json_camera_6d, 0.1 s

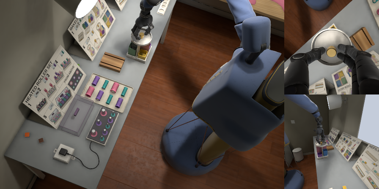R 0 -394 1846, -10 45 89, -88 38 -29, 37, tips 0 -31 177, 15 28 178, -15 29 179. Base. Camera 1680, 10 -45 -89
{"arm": {"position": [0.000, -0.394, 1.846], "rotation": [0.463, 0.811, -0.357, -0.881, 0.377, -0.285], "gripper": 0.037, "thumb": [0.000, -0.031, 0.177], "index": [0.015, 0.028, 0.178], "middle": [-0.015, 0.029, 0.179]}, "base": [0.000, 0.000, 0.000]}

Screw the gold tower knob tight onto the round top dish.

{"arm": {"position": [0.000, -0.395, 1.846], "rotation": [0.770, 0.600, -0.217, -0.630, 0.664, -0.403], "gripper": 0.037, "thumb": [0.000, -0.031, 0.177], "index": [0.015, 0.028, 0.178], "middle": [-0.015, 0.028, 0.178]}, "base": [0.000, 0.000, 0.000]}
